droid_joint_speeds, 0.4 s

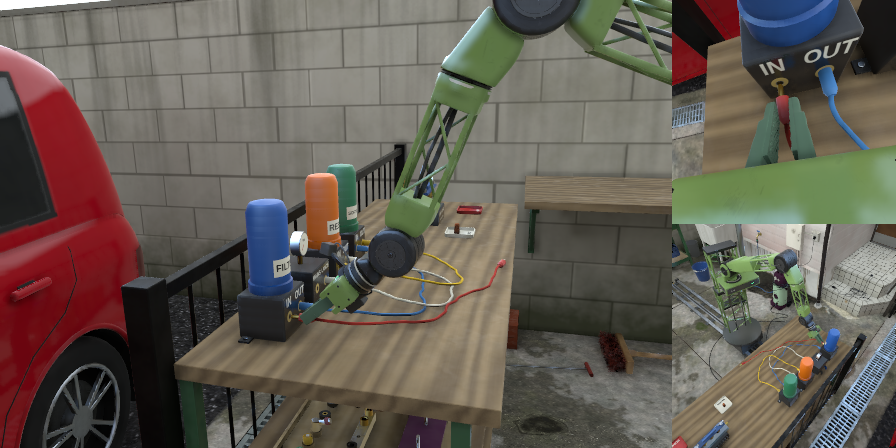R joints -16 61 97 5 -29 -2, 1047 276 43, 75 17 -64, 23 -97 0, 14. Torso joints 778. Base. Camera 448 1116 492, 51 -82 -24, -85 -52 -3

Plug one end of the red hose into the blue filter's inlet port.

[0.00, 0.03, -0.11, 0.01, 0.08, -0.01, 1.00, 0.000, 0.000, 0.000, 0.000]
